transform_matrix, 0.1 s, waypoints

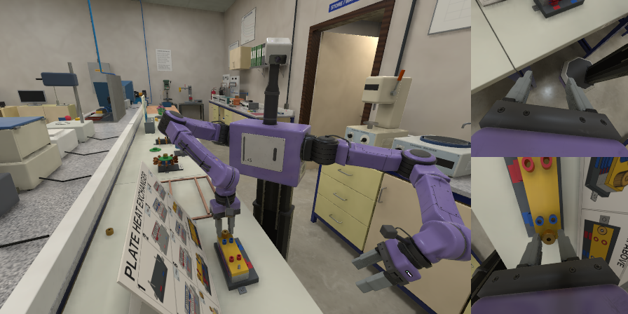R 424 -4 1011, 0 0 -100, 78 -63 0, 34. L 413 415 1032, 11 -67 -74, -99 -15 -1, 67. Base. Camera 957 326 1505, -83 -45 -33, -49 87 2
right matrix: 0.629 0.777 0.002 0.424 0.777 -0.629 -0.004 -0.004 -0.002 0.004 -1.000 1.011; gripper: 0.034
left matrix: 0.102 -0.989 0.109 0.413 -0.732 -0.149 -0.665 0.415 0.674 -0.012 -0.738 1.032; gripper: 0.067
base: 0.000 0.000 0.000

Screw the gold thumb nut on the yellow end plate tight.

right matrix: -0.225 0.974 0.003 0.424 0.974 0.225 -0.001 -0.003 -0.001 0.003 -1.000 1.011
left matrix: 0.099 -0.989 0.106 0.412 -0.732 -0.144 -0.665 0.416 0.674 -0.012 -0.739 1.032
